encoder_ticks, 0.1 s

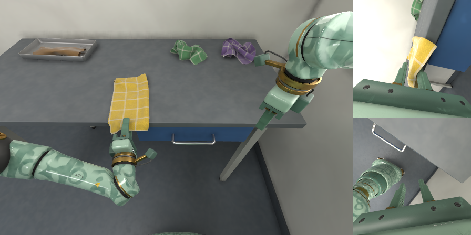R joints 112 57 -101 124 128 -103 54, 413 -235 984, 1 1 -100, 70 -71 0, 36. L joints 67 34 -120 114 9 -133 77, 483 170 867, 99 12 -1, -1 -1 -100, 26. Torso joints 293. Base. Head 0 52. Camera 159 0 1322, 62 0 -79, 0 -100 0
3318,2696,904,3454,3502,871,2658,36,2814,2430,683,3348,2145,530,2921,26,293,0,0,2048,2047,2640

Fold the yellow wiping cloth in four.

3318,2696,904,3454,3502,871,2658,36,2808,2430,683,3345,2143,528,2923,16,293,0,0,2048,2048,2640
